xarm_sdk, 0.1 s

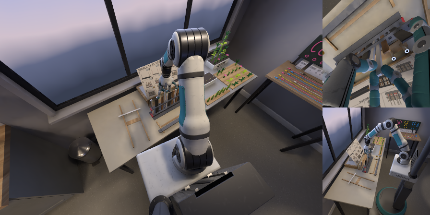R 579 -136 293, -4 1 -100, 98 19 -4, 12, tips 0 -11 142, 89 -29 145, 12 10 144, -12 10 144, -89 -29 145. Base. Camera 8 157 1015, 50 -22 -83, -41 -91 0
arm.set_servo_cartesian([578.6, -135.6, 292.6, -177.7, -0.8, 100.7])
arm.set_gripper_position(64)
arm.move_thumb(0.0, -10.6, 142.3)
arm.move_index(88.8, -29.2, 145.5)
arm.move_middle(12.2, 10.3, 144.4)
arm.move_ring(-11.9, 9.7, 144.1)
arm.move_little(-89.1, -29.2, 145.0)
base.move(0.0, 0.0, 0.0)

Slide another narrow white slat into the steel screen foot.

arm.set_servo_cartesian([578.6, -135.8, 259.6, -177.8, -0.8, 100.9])
arm.set_gripper_position(2)
arm.move_thumb(0.0, -10.5, 142.3)
arm.move_index(88.7, -29.3, 145.5)
arm.move_middle(6.7, 9.9, 142.6)
arm.move_ring(-6.7, 10.2, 143.4)
arm.move_little(-88.9, -29.4, 145.6)
base.move(0.1, 0.1, 0.0)
